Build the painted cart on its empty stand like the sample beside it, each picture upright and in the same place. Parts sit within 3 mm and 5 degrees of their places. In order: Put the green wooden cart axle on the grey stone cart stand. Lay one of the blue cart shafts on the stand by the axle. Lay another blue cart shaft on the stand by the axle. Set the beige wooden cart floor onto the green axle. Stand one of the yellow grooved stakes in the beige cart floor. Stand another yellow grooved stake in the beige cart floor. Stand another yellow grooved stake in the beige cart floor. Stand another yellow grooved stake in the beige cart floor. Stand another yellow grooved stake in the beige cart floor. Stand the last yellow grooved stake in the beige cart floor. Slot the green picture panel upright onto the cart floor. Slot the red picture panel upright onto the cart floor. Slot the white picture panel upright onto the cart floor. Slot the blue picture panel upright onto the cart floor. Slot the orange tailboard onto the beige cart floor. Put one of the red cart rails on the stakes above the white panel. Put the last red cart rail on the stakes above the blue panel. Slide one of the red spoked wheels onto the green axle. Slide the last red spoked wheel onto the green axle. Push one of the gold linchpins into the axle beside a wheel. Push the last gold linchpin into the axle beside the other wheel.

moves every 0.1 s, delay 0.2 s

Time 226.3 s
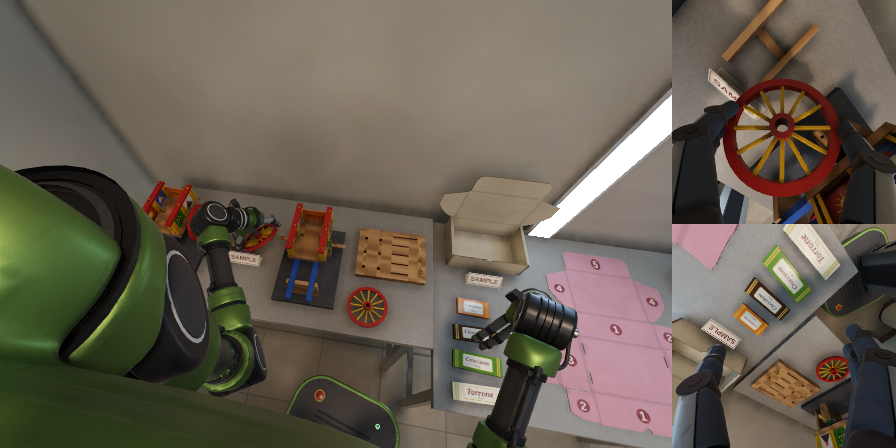C557 R594685299495600506422500437126t500425645i512574646m488574647e547655210 L436710375506598518582485556114t500568646i512443649m488431646e449655273 E525557

L502510508478475470500t500490503i500501500m500515504
L502511508476476470500t500491502m500514504
L502513507475478471500i500501500m500516504
L503514506477482474500
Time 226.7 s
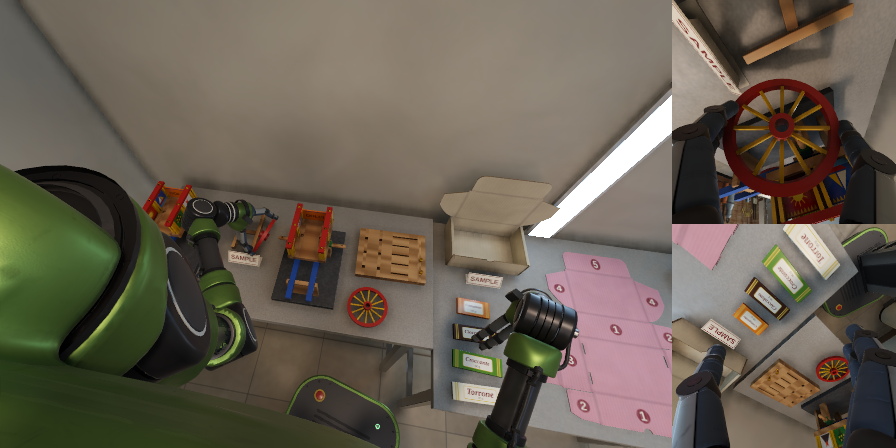C557 R594685299495600506422500437126t500425645i512574646m488574647e547655210 L438714378540592500551478583115t500568646i512442649m488430646e443653284 E525557

L505512504480485479500
L508508501486490486500
L510504499492495493500t500492502
L511501497497498497500i500499500
